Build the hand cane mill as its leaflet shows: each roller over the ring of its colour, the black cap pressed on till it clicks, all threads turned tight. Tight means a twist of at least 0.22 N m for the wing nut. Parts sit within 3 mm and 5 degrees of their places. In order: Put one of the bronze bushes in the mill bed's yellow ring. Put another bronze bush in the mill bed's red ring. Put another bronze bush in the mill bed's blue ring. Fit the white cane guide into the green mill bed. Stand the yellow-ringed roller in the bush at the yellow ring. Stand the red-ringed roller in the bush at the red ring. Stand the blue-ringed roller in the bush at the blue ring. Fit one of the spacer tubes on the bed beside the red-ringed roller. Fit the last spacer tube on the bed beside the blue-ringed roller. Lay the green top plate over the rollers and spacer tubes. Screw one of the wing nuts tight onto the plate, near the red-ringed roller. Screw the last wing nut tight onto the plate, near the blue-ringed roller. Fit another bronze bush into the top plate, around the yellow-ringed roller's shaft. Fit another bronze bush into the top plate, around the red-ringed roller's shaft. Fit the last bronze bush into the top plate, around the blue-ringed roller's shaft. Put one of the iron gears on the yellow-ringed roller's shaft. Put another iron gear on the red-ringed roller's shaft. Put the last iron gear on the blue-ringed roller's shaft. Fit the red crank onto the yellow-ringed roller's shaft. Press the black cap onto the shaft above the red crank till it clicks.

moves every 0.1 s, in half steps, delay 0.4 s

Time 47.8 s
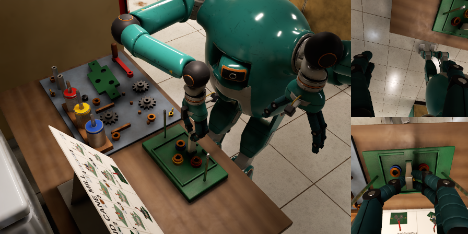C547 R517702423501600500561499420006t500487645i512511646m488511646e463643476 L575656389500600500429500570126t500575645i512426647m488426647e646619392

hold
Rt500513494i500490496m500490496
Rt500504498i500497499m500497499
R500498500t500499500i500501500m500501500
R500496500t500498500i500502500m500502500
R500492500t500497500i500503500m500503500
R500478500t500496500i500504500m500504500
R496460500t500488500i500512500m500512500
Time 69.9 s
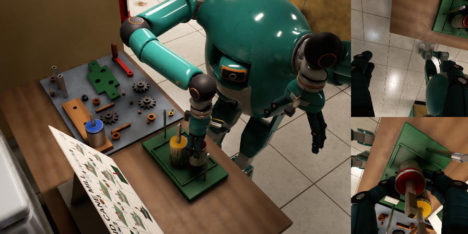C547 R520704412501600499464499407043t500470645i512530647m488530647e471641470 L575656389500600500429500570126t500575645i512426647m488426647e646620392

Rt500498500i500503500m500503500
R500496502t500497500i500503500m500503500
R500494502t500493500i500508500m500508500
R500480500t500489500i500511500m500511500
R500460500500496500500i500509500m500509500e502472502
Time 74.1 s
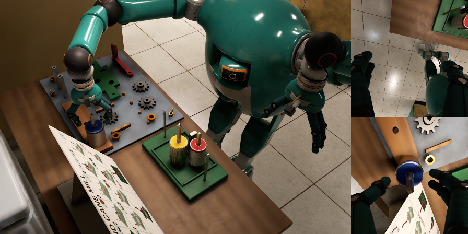C547 R437699432500600500596500530069t500456645i512543647m488543647e443645507 L575656389500600500429500570126t500575645i512426647m488426647e646620392

R500524500
R500516500
hold
hold
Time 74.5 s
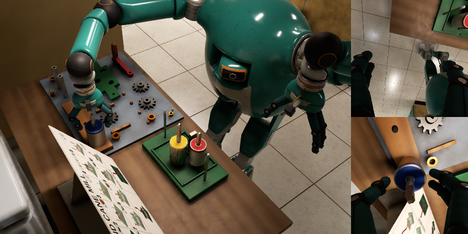C547 R436706432500600500595500530069t500456645i512543647m488543647e443649507 L575656389500600500429500570126t500575645i512426647m488426647e646620392

hold
hold
Rt500505501i500496500m500496500
Ri500495500m500495500
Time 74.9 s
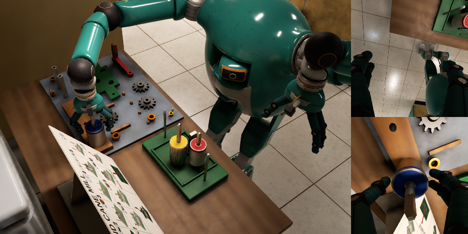C547 R437709432500600500595500530069t500456645i512543647m488543647e443650507 L575656389500600500429500570126t500575645i512426647m488426647e646620392

Rt500505500
Rt500505500i500495500m500495500
Rt500505500i500495500m500495500
Rt500505500i500495500m500495500
Rt500500499i500495500m500499500
Rt500507499i500495499m500495499
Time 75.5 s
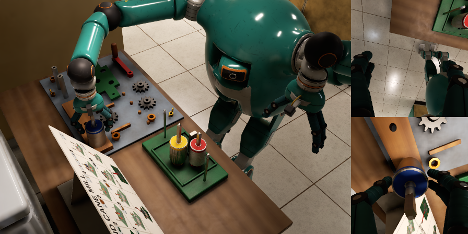C547 R437708432500600500595500530060t500461646i512539647m488539647e443650507 L575656389500600500429500570126t500575645i512426647m488426647e646620392

Rt500520495i500486497m500485497
Rt500532490i500477494m500476494
Rt500535487i500474493m500474493
Rt500535487i500473492m500472492
R502498500
R502494500
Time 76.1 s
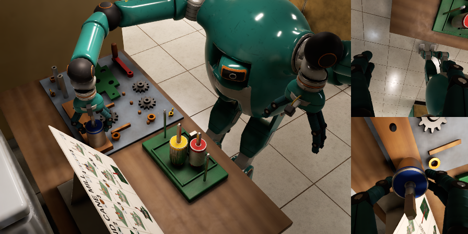C547 R436709432500600500595500530052t500465645i512534647m488535646e443650507 L575656389500600500429500570126t500575645i512426647m488426647e646620392

R502488500
R502476500
R502462500
R502440500
R506428499
R520412496e506458495
R539410492e507456493
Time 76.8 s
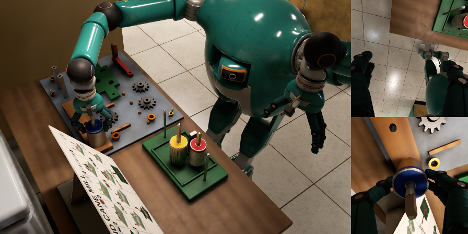C547 R436708432500600501595500530051t500466645i512534646m488535646e443649507 L575656389500600500429500570126t500575645i512426647m488426647e646620392

R569418487e511462485
R593434485500498500500e514470477
R609438483e517470472
R615442485e521470468
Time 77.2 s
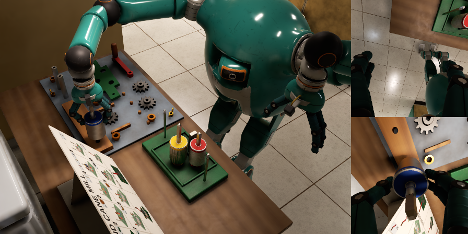C547 R438696432500600500595500530051t500466645i512534646m488535646e443644506 L575656389500600500429500570126t500575645i512426647m488426647e646620392

R619448488e524472461
R622454490500498498500e528476457
R622464496e530478457
R623472502e532476459
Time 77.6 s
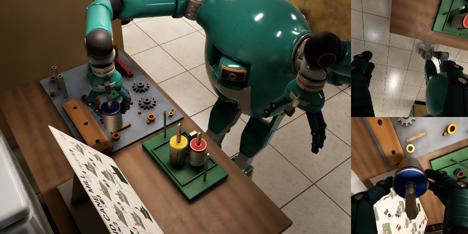C547 R456682429499600500595501531051t500466645i512534646m488535646e446637502 L575656389500600500429500570126t500575645i512426647m488426647e646620392

R619492508e532490457
R610514511502498500500e528500461
R575542511e516516474
R539562508e503530488
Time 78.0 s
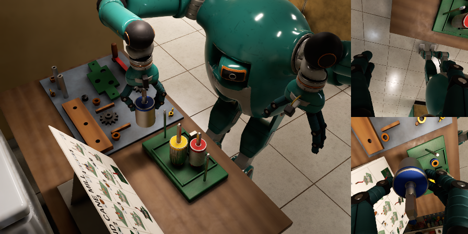C547 R486674426500600499595501532051t500466645i512534646m488535646e453631490 L575656389500600500429500570126t500575645i512426647m488426647e646620392

R513566505e494536499
R502558502e494532501
R500540500e494524503
R502526500e496516502
